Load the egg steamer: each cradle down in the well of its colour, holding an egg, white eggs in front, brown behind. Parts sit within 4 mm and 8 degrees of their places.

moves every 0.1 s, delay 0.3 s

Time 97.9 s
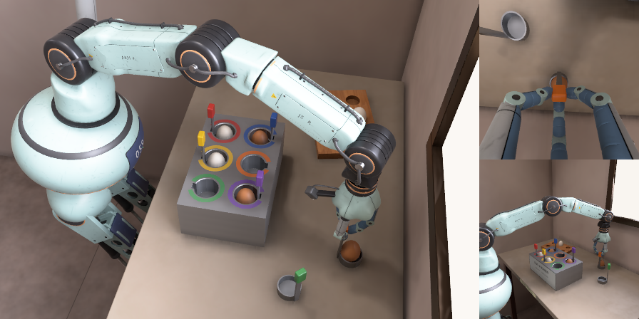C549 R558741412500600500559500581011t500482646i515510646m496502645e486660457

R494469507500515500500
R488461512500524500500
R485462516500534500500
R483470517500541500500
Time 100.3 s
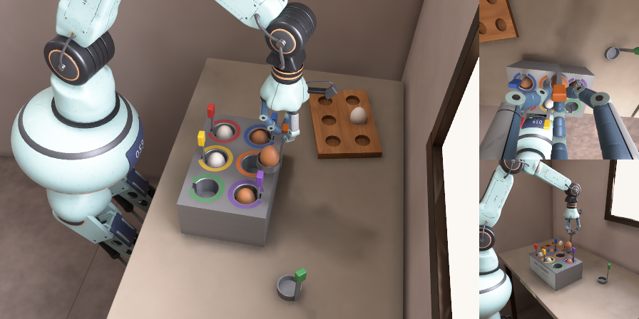C549 R520703451499600500439499421011t500481646i516509646m497502645e451609485

R498509501
R500507500
R500504500
R500502500
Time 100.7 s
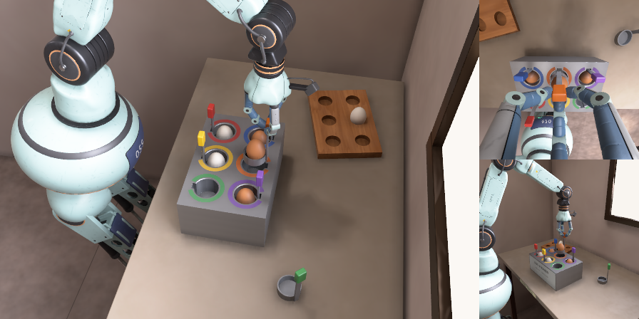C549 R514707457499600500434499424011t500481646i516509646m497502645e444605489

R500501500t500516492i484483489m512493492
hold
hold
hold
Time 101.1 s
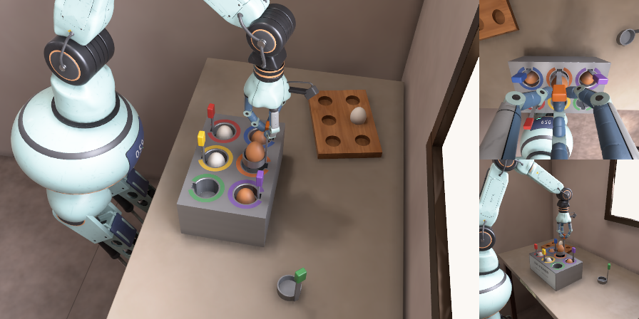C549 R514709457499600500435499424011t500481646i516509646m497502645e445606489

R499500500500502500500
R499503499500504500500
R499505499
R499505500500502500500
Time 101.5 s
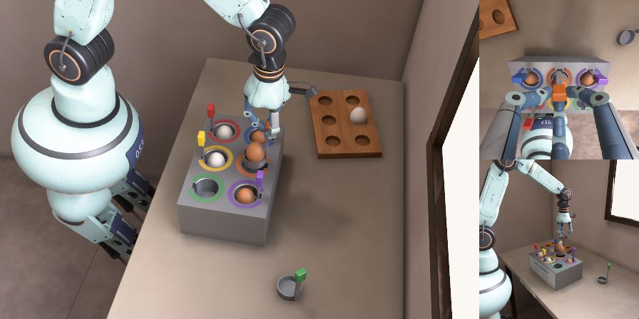C549 R514709457499600500434499425011t500481646i516509646m497502645e445606489

R499505500
R500505500i483483488m511494493
R500505500
R500505500
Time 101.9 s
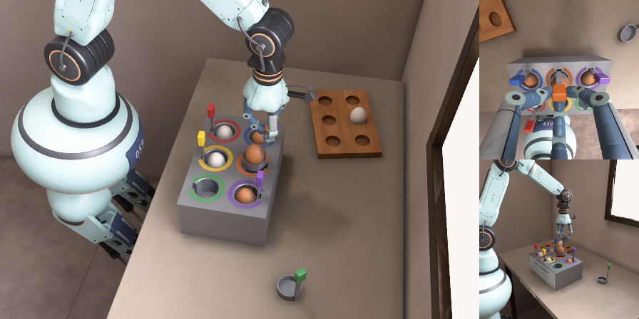C549 R513711457499600500431500427011t500481646i516509646m497502645e446606488

R499505500
R500505500
R500505500
R500505500
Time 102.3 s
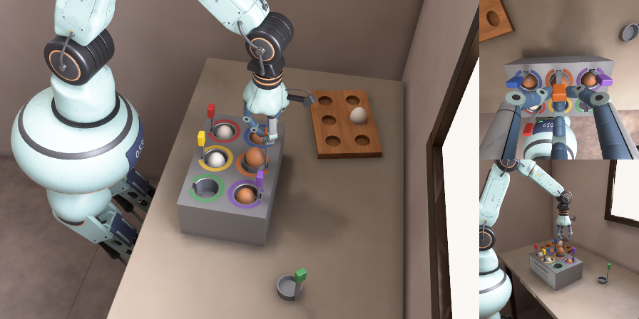C549 R513714457499600500431500427011t500481646i516509646m497502645e447606488

R500505500
R500505500
R500505500
R500505500
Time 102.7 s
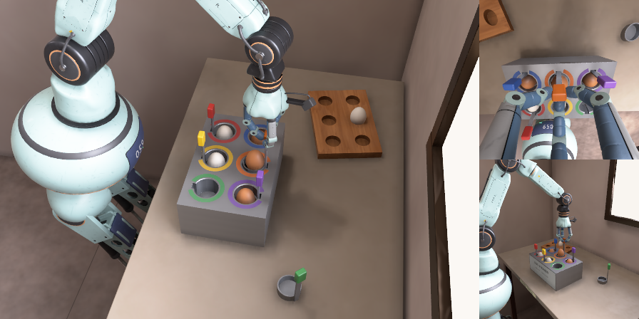C549 R513716457499600500431500427011t500481646i516509646m497502645e448607487

R499505500
R499505500
R500505500
R500506500t500517491m510494493
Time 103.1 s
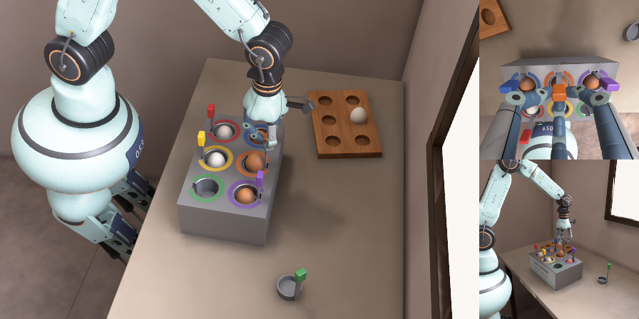C549 R513718457499600500431500427011t500481646i516509646m497502645e449607487

R500505500
R500505500
R500505500
R500505500
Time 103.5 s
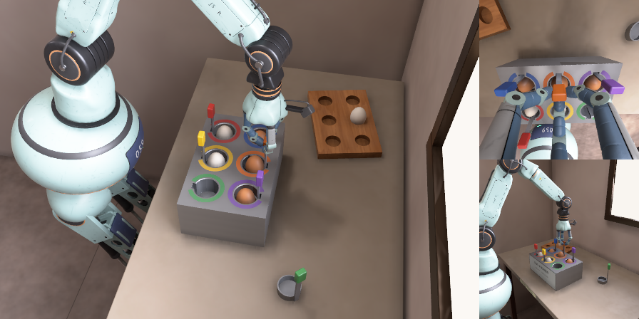C549 R513721457499600500431500427011t500482645i516509646m497502645e450608486

R500503500
hold
hold
R500501500t500513494i486488491m507495495
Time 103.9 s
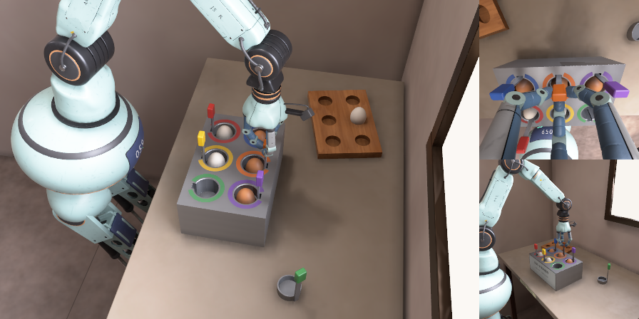C549 R513723457499600500431500427011t500482645i516509646m497502645e451609486

Rt500504498i495495497m502498498
Rt500499500i501500500m499501500
R500498500t500497500i503501500m498502500
R500490500t500495500i504502500m496503500
R501481501t500482500i515508499m476514500
